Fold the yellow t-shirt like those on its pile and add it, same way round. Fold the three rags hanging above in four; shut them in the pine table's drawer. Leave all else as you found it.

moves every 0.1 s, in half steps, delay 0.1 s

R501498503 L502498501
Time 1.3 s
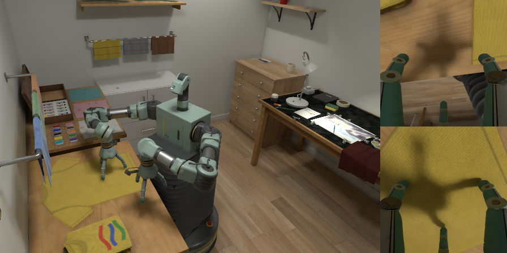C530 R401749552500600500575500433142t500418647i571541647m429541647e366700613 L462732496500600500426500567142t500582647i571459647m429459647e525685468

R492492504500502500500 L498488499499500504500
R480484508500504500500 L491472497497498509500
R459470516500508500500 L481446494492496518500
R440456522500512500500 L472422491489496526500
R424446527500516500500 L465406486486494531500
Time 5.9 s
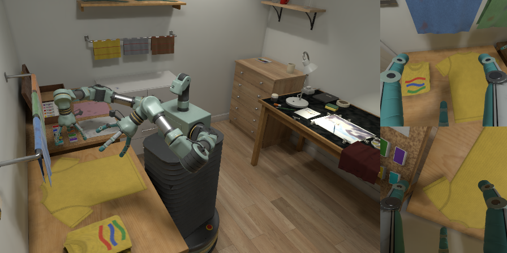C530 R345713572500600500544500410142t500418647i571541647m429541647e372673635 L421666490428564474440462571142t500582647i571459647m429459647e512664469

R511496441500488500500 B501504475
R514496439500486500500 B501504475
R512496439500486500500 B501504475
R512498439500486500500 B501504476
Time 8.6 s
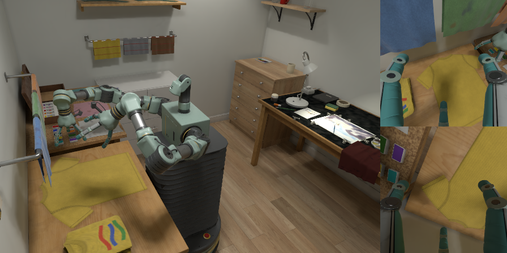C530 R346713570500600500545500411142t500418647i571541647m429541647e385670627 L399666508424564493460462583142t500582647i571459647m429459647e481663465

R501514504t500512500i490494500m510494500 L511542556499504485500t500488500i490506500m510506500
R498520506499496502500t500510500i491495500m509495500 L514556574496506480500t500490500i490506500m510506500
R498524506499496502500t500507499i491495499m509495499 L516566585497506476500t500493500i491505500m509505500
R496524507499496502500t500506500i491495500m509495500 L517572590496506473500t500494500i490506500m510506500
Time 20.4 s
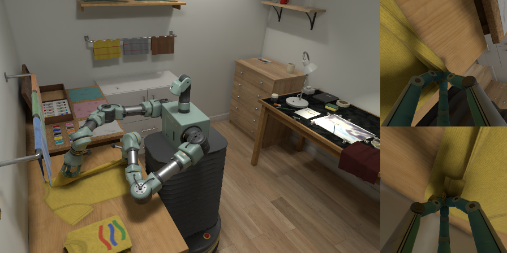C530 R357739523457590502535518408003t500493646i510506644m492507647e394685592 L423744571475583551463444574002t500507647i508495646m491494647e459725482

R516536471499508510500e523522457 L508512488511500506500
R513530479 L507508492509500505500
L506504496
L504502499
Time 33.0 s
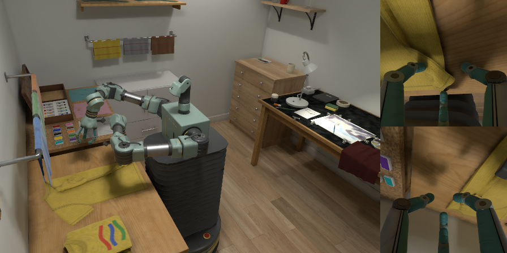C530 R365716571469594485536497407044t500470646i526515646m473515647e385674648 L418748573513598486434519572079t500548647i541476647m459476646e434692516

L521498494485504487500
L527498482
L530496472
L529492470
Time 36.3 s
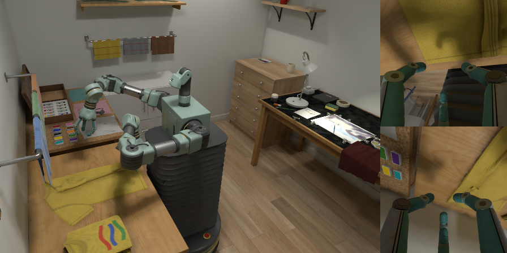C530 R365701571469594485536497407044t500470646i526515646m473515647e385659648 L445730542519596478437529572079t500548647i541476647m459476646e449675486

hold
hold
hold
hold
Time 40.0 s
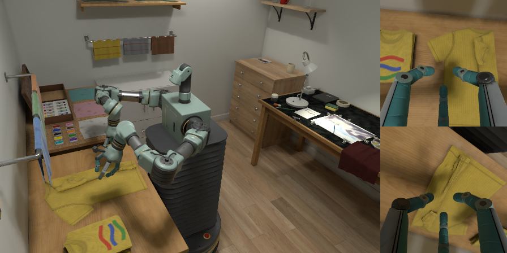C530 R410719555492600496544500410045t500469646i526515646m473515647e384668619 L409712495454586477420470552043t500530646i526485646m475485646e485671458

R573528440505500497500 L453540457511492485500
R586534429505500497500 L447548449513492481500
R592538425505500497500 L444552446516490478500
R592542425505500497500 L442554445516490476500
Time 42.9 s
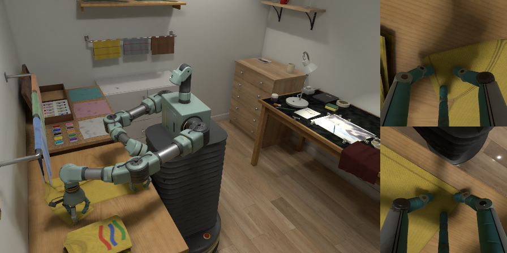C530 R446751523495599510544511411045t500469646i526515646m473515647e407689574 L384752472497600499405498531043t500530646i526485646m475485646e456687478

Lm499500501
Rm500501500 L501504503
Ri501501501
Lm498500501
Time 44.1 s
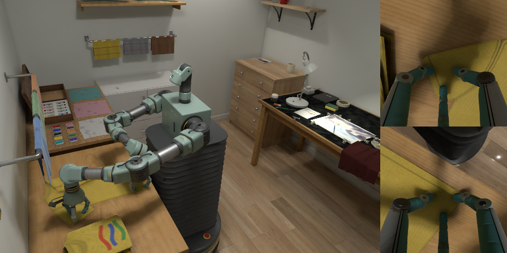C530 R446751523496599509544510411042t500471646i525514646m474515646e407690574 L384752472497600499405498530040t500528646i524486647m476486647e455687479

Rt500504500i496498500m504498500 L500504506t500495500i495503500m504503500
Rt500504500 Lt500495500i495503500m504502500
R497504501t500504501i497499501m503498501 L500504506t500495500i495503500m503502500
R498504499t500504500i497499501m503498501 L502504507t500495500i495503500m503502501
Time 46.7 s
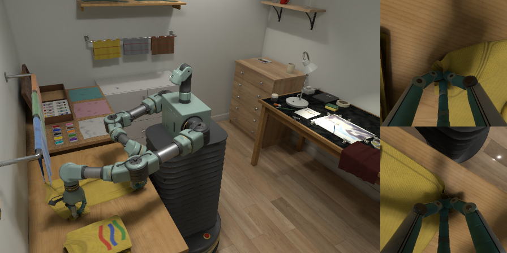C530 R445752522495599510544511411000t500497646i506504645m494504644e408690574 L382751474497600498405498530002t500508647i507495648m492494647e455687479

R501498504498500499500 L502500507500500500500
R501494504496500499500 L501494509499500502500
R500488506494500498500 L500484513499500504500
R500482506492502497500 L499474515
R499476508492502497500 L499464516498500506500
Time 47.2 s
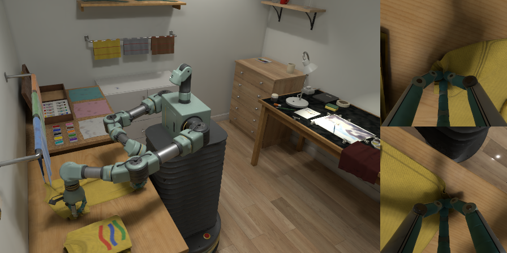C530 R445751522496600507544508411000t500496646i505504645m494504644e407690575 L382750475496600498405496530002t500508647i507495648m492494647e456687478

R499476508492500497500 L498462518498500506500
R499478508495500496500 L497466516498500506500
R500484506495500496500 L498472514
R499488504
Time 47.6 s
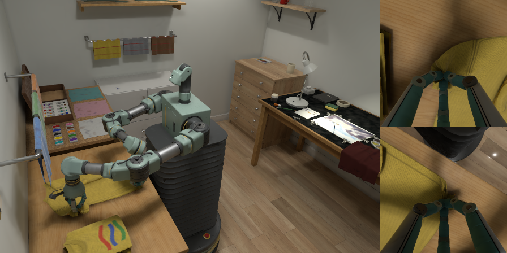C530 R445748523498600504544504410000t500496646i505504645m494504644e405689577 L381745477493600497405494531002t500508647i507495648m492494647e456684477

hold
R501496503
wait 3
L501496503497500501500
hold
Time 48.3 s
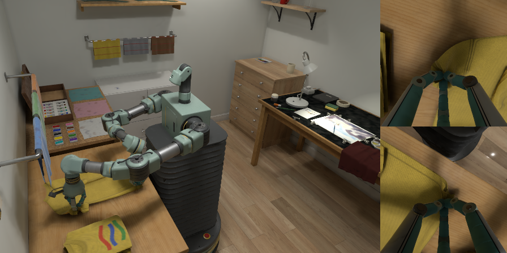C530 R445747523499600503544503410000t500496646i505504645m494504644e404689578 L381744477493600497405494531002t500508647i507495648m492494647e456684477

hold
hold
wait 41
R500494506496500499500 L499490510
R499490510492500497500 L496480518497500503500
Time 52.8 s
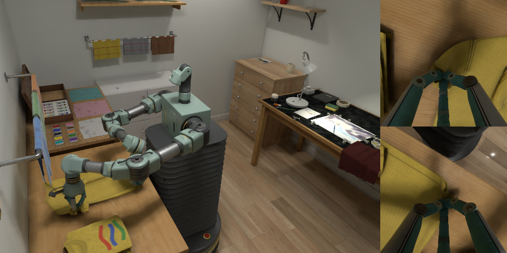C530 R445747523499600503544503410000t500496646i505504645m494504644e404689578 L381744477492600496405494531002t500508647i507495648m492494647e457684477

R495484515489500496500 L491468528494500504500
R494480519484500492500 L488458536491500508500
R492478523480500491500 L484454543491500508500
R492476525478500489500 L482454547489500509500
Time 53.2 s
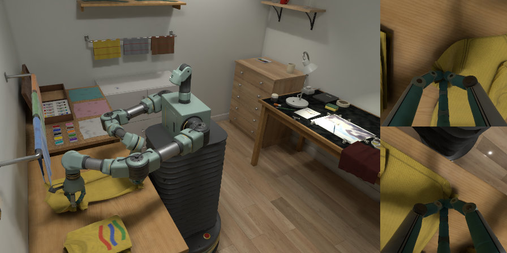C530 R444745525501600497544497410000t500496646i505504645m494504644e400690583 L379740481490599493405492531002t500508647i507495648m492494647e456681478

R492478525477500488500 L480456548489500509500
R491480527477500488500 L481462546488500511500
R493486527477500488500 L481472546488500511500
R494490525477500488500 L481480546488500511500
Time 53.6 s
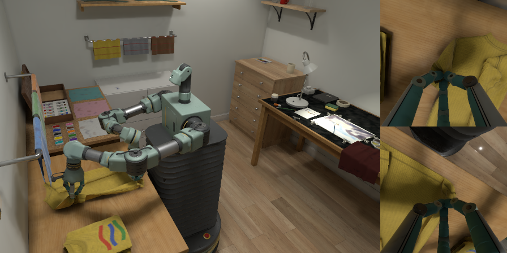C530 R443742528507598484543483411000t500496646i505504645m494504644e394695592 L376734488485598487406489532002t500508647i507495648m492495647e454677480

R492494525477500488500 L481490546489498509500
R492496523475500487500 L481498546487498506500
R492498525474500489500 L481504544487498506500
R492500523474500489500 L481508544487496506500
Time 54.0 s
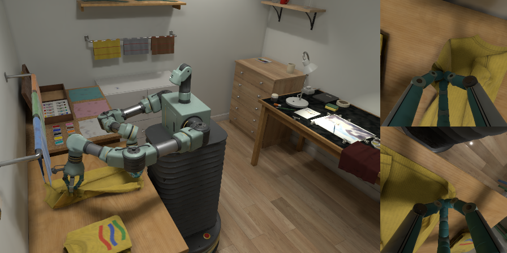C530 R442741531514595472541468415000t500496646i505504645m494504644e391701603 L373732494480596481406487532002t500508647i507495648m492495647e451677484

R492500523476500490500 L482510541487496506500
R495502522477500488500t500522485i476485480m523487482 L483512539487496506500
R496502520477500488500t500515489i483490487m516491488 L484512537487496506500
R496502518475500487500t500509494i491494494m509496495 L484514535487496506500
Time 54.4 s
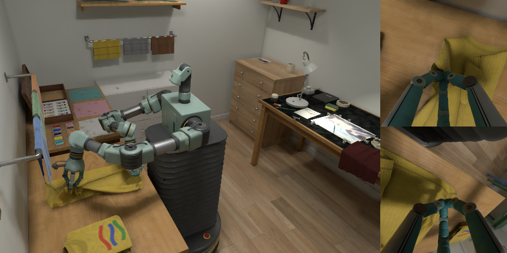C530 R440742534519589459539455420000t500496646i505504645m494504644e390709613 L369734500478594474406486531002t500508647i507495648m492495647e447677488

R496504518475498487500t500502498i499500499m500501500 L487516534487496506500
R497506516475498487500t500502498i500500499m500501500 L488518530486496504500
R497508516477500488500t500502498i499500499m500501500 L489520528486496504500
R498510514477500488500 L489522526486496504500e473504544
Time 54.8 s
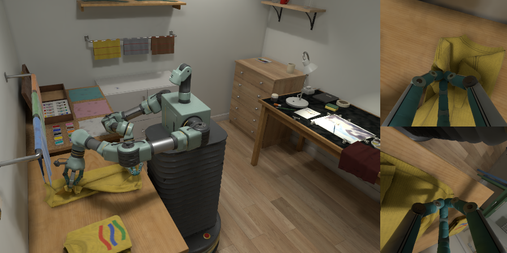C530 R440742536526581448536442427000t500494646i507505645m492505645e391718624 L367737505476591467406486529002t500508647i507495648m492495647e444679494

R498512512477500488500 L490526524486496504500
R498514512477500488500t500499501i502501502m498502502 L491526522486496504500
R499512508478500491500i500501502m499501502 L492524516487496502500e478506541
R500510506482500492500i500500501m500500501 L496518513489496501500e482504536
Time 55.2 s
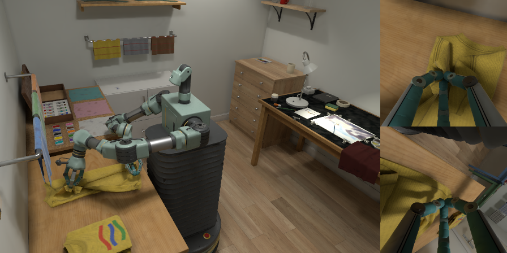C530 R439744538531572438532431435002t500493647i509506646m491506646e394727635 L365742509475588459405486528002t500508647i507495648m492495647e440679499

Rt500501500i497498500m502499500 L497510508e487500527
Ri497497500m503498500
R502500501i497497500m503498500
Rm504497500
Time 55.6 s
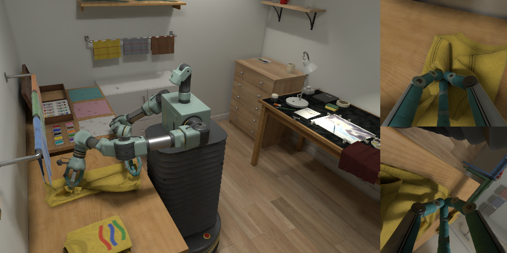C530 R439745538533567433530426440001t500493647i507505648m492506647e396730638 L364744510476586456405487527002t500508647i507495648m492495647e439679502

Rt500503498i497498497m502498498
Rt500505497i494497496m504497496
Rm504497497
hold
R504498499 L505498497
R505498497
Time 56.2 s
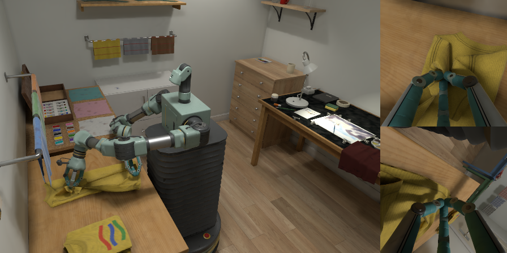C530 R439745538533567433530426440000t500494647i506505647m493505647e396730639 L364744510476586456405487527002t500508647i507495648m492495647e439679502

hold
hold
hold
R499490504503500503500i495497498 L502498501
R495484509507500504500t500496500i502501499m498501499 L499498504
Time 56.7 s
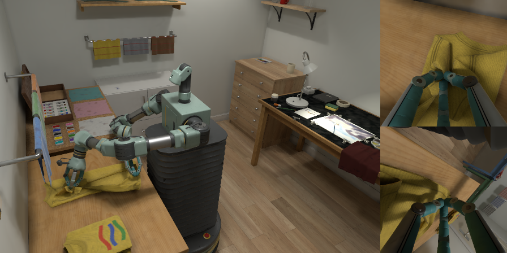C530 R439745538533567433530426440000t500494647i506505647m493505647e396730638 L364744510476586456405487527002t500508647i507495648m492495647e439679502

R488472517513500506500t500484500i514508500m487507500 L497498508497500501500
R484464524518500508500t500474501i522512500m480511500 L494496513496498501500
R480458527522500511500t500478500m481510501 L493496515
R480456529522500511500 L492496516496498499500
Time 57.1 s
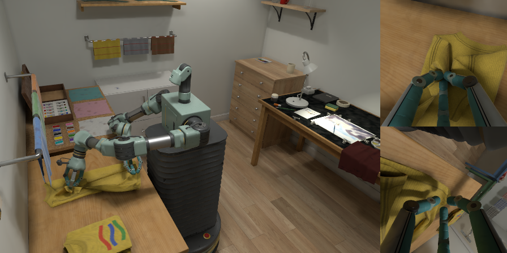C530 R437742541530572438532431435034t500474647i521513647m479512646e392723636 L363744511476586455405487527002t500508647i507495648m492495647e438679505

R483462526520500509500m495503500e477452488 L496496513496500499500e488496530
R487470519516500508500e476446490 L496498511e489492528
R492480512 L497496508497500501500
Rt500501500
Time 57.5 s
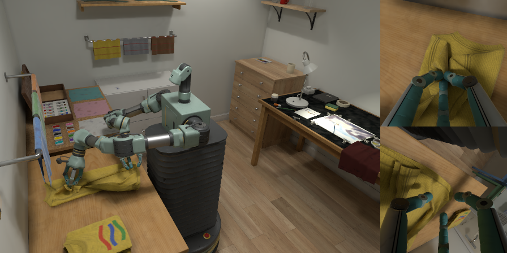C530 R434736545527580446535440428050t500466647i528517647m472516647e388714634 L362744513477585453404489527002t500508647i507495648m492495647e437678508

hold
hold
hold
hold
R498492506504500501500 Lt500477485i471518475m526516478
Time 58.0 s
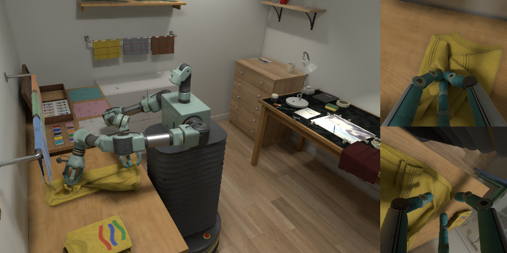C530 R433736546526581447536441428050t500467647i529517647m472516647e387713634 L362744513476585452404488527002t500508647i507495648m492495647e436677509

R494486513507500504500 L504496501t500494493i488507489m510506490
R487478521515500507500 L503496503t500514499i510495498m490495499
R482472528518500510500 L503494505501500498500t500519500i518490500m483490501
R479468533522500511500 L501494504t500522501i521487501m480488502
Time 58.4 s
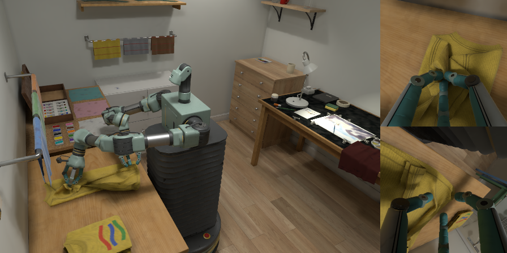C530 R432734548524584451537445425050t500467647i529517647m472516647e386708634 L362744514476585452404488527011t500515645i510494645m488494644e436677509

R477466537523500512500 L501494504t500511500i513492501m488493501
R475464538523500512500 L500496506t500503500i505497500m496498500
R475464536524500510500 L502496507
R479470531520500509500 L503496505i499500500
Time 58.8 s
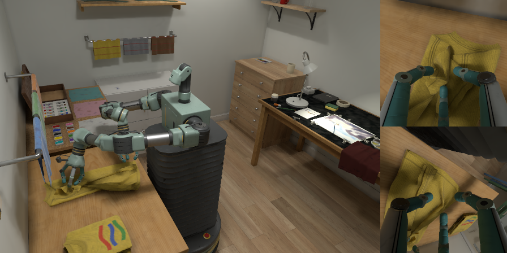C530 R427729554519590461540457419050t500467647i529517647m472516647e383697633 L361743515477585453404489527045t500530646i527485646m474485646e436677510

R486476525516500508500 L503496503
R492484516
L502496501
hold
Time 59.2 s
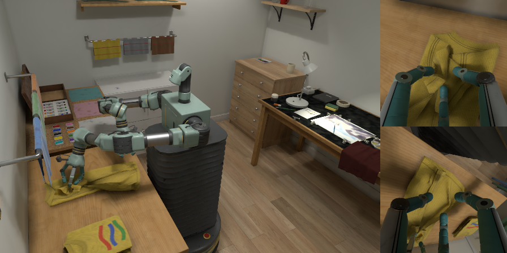C530 R425726558515594469541465416050t500467647i529517647m472516647e382691633 L361743515477585453404489527044t500530646i526485646m474485646e436677511

hold
hold
R492490510503502503500 L506484500501502498500t500509500i508496500m492495500
R481482525506502508500 L510470501504506495500t500518500i515492500m485491500
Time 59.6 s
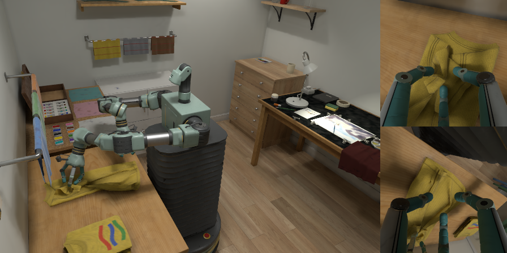C530 R424726558515594470541466416050t500467647i529517647m472516647e382691634 L361743515477585453404489527048t500532646i527484646m472484646e436677511

R463470547512502515500 L521450499505510491500i514492500m486492500
R450464563517502520500 L534438499509514486500
R440460573520502523500 L550436495511518485500
R437462576522502524500 L563442493514520482500i502499500
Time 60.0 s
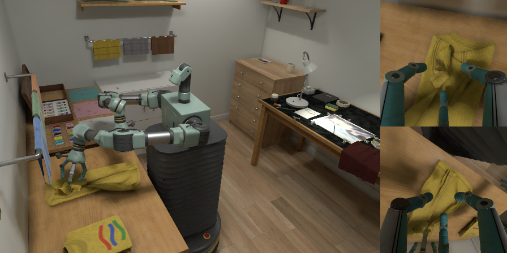C530 R417721567506597476543476413050t500467647i529517647m472516647e381682640 L365735515479588457406494533078t500547646i541476646m459476646e438670506

R444468568520502521500 L572456486518522478500
R452476558517502518500 L578468479523522476500
R457482549516502516500 L588480470523524474500
R460486544515502513500 L595484460525524475500
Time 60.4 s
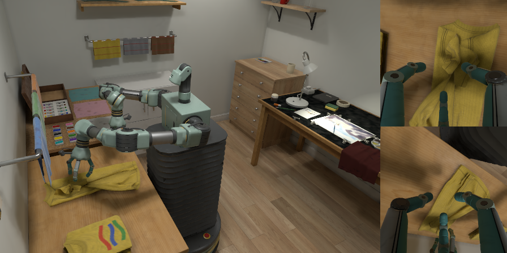C530 R408717577495599486544489411050t500467647i529517647m472516647e382673648 L377730513486594469410501544079t500548646i541476646m459476646e445664494

R464486539513502513500 L604488454523522474500
R468490534511500512500 L605490450523520476500
R475492525510500509500 L592492457520516479500
R483494520 L575494466514514484500
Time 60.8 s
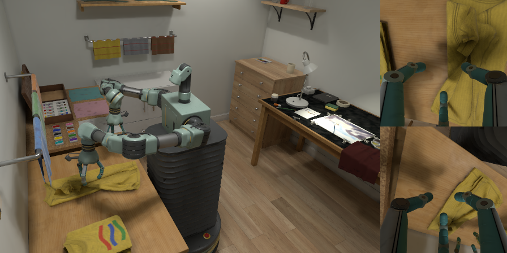C530 R402716583489599492544498410050t500467647i529517647m472516647e383669652 L392728506495598482417506555079t500548646i541476646m459476646e455662481

R489496513505500504500 L547496480509508490500
R496498507
L511498497
hold
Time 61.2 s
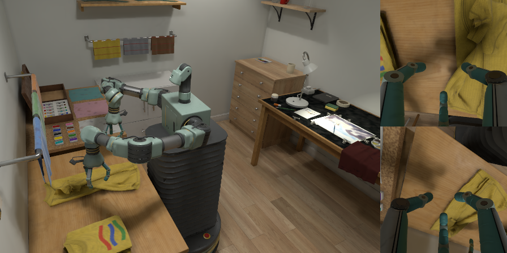C530 R400716585488599494544500410050t500467647i529517647m472516647e384668653 L398728504499599486419507558079t500548646i541476646m459476646e460662476

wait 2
L503504503506500500500
L502510507513500498500
L503522511524502497500
L503528516533502496500
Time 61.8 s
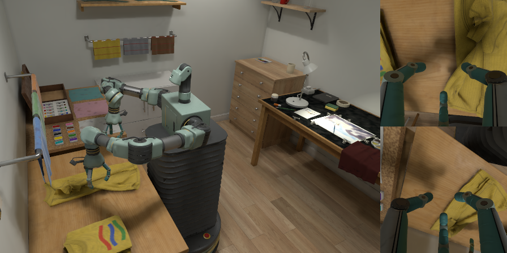C530 R400716585488599494544500410050t500467647i529517647m472516647e384668653 L398729504500599490419506558079t500548646i541476646m459476646e460664475

L504534518539502496500
L504536518543502497500
L504536518543502497500
L504536518543500497500
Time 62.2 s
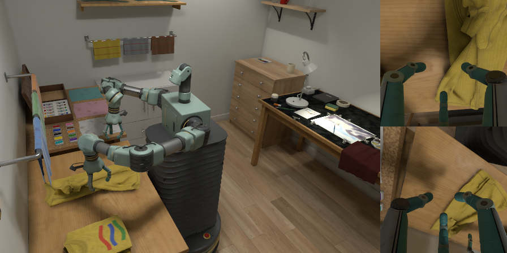C530 R400716585488599494544500410050t500467647i529517647m472516647e384668653 L399735508502599511420495559079t500548646i541476646m459476646e462673472

L506538521537500495500
L506544525530500497500
L509546530526500498500
L512544533526500498500
